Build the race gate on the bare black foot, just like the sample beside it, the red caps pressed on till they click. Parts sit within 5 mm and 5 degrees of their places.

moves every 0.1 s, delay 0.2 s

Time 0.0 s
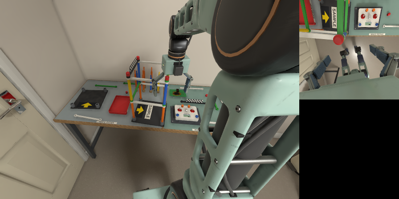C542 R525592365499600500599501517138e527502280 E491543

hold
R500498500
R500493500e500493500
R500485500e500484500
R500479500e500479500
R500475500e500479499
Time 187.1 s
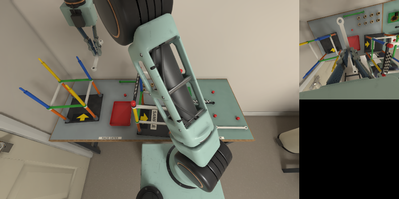C557 R439587374500600499600500508011e494519307 E500557

B489533500
B489530499
B491527499
B493522500
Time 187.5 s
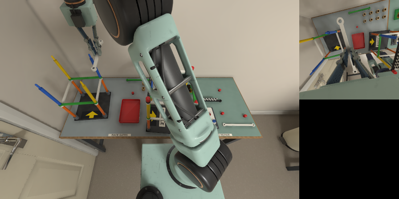C557 R439587374500600499600500508011e494519307 E500557

B494517500
B496510500
hold
hold
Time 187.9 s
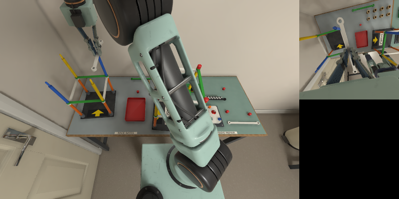C557 R439587374500600499600500508011e495519307 E500557

hold
hold
hold
R494495497
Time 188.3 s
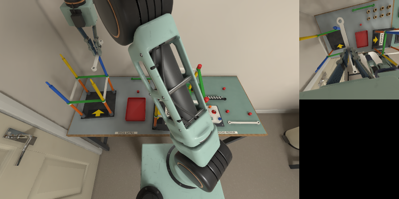C557 R439587374500600499600500508011e494519307 E500557

R487493494
R478502494
R475515496
R483524499
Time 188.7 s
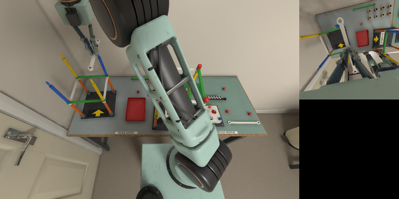C557 R433586373500600499600500508011e491521307 E500557

R495526502
R501520502500499501500
R501514501
R500508500
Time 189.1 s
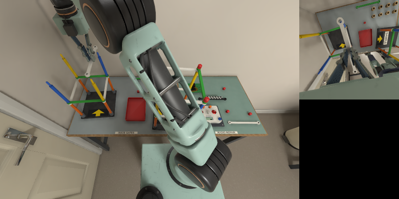C557 R429596373500600499600500508011e488523308 E500557

R500504500
R500502500
hold
hold
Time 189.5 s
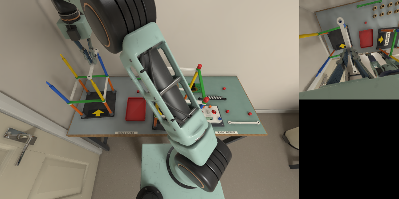C557 R429598373500600499600500509011e489523308 E500557

hold
R500501500
R500503501
R499505501
R500506500
R500506500
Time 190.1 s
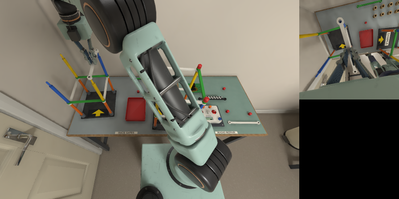C557 R429599373500600499600501508011e488524309 E500557

R500505500
R500505500
R500506500
R500506500
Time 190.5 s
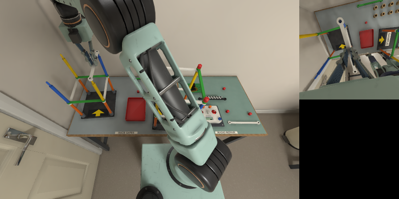C557 R429602373500600499600500508011e488524309 E500557

R500505500
R500505500
R500506500
R500506500
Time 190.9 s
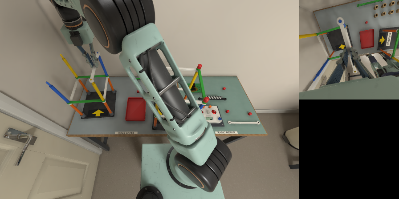C557 R429604373500600499600500508011e488524309 E500557

R500505500
R500505500
R500505500
R500504500
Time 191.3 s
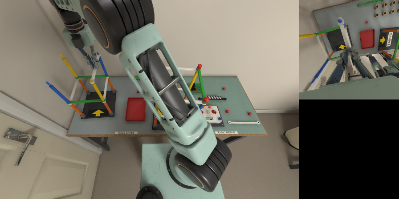C557 R429607373500600499600500508011e488525309 E500557

hold
hold
R500502500
hold
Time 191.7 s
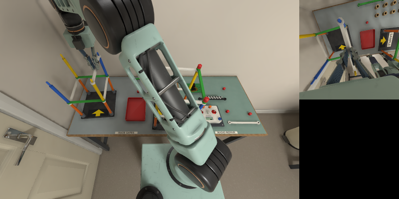C557 R429608373499600499600501508011e488524309 E500557

R500502500500500500521
hold
hold
hold
hold
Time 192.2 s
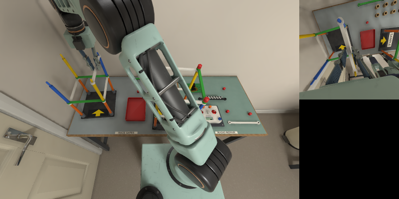C557 R429608373499600499600501508032e488524309 E500557

hold
R501494500500501500500
R504485500
R514477501500503500500
R529474503500506500500
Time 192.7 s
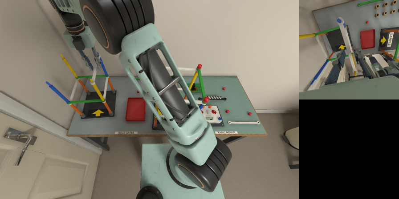C557 R430606373499600499600501508032e489523308 E500557

R542476504500508500500
R549480504499509500500
R552486504499510500500
R553489504500509499500
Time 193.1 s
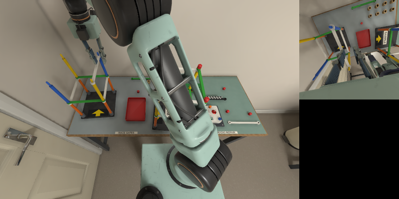C557 R443596374499600500600501498032e498515304 E500557

R555491504500509499500
R555492503500509499500
R554493503499509499500
R554494503499509499500
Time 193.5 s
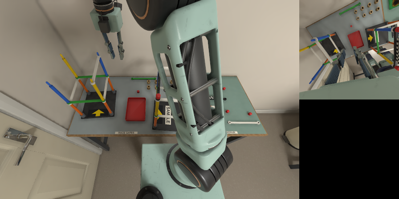C557 R467591376499600500599501484032e510508299 E500557

R554495503500509500500
R555495502500509500500
R555496501500509499500
R555496501500509499500
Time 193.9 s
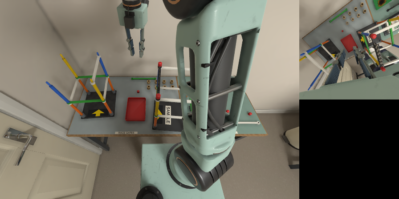C557 R490589377498600500596501471032e519504295 E500557

R555497500500509499500
R555497499500509499500
R554498498500509500500
R555499497500509500500
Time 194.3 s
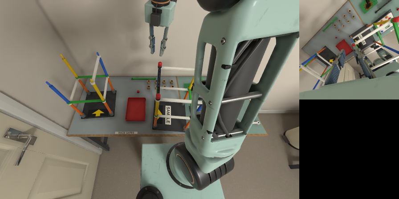C557 R515587378499600500591501458032e525501292 E500557

R555501495500509499500
R554503494499509499500
R554505493499509499500
R554508492500509499500
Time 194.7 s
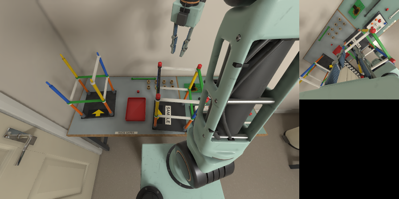C557 R539587376499600500584501446032e531501290 E500557

R553511489500509500500
R552514488500509500500
R550518488500509499500e506503508
R548521487500509499500
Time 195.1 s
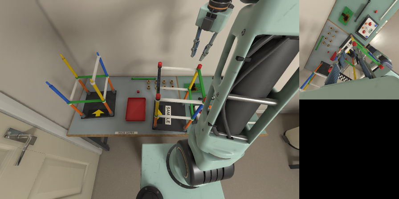C557 R562591372498600500576501435032e535501292 E500557

R546523486500509499500
R546526485500510499500
R544528485500509499500
R543530485500509499500
